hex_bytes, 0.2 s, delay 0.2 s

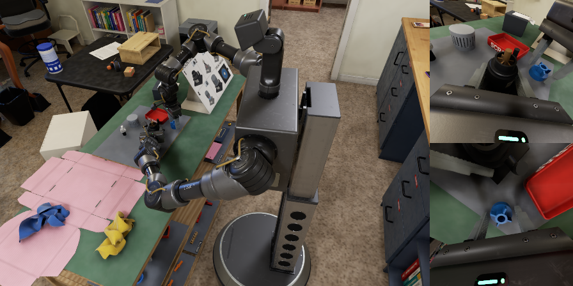R -251 934 1131, 0 100 0, -57 0 82, 56. L -348 929 1077, -12 33 93, 99 0 13, 58. Base. Camera 968, -3 69 72, 100 4 0

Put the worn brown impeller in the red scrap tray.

85F80E73279D9688E199280080080080080080095D800800800
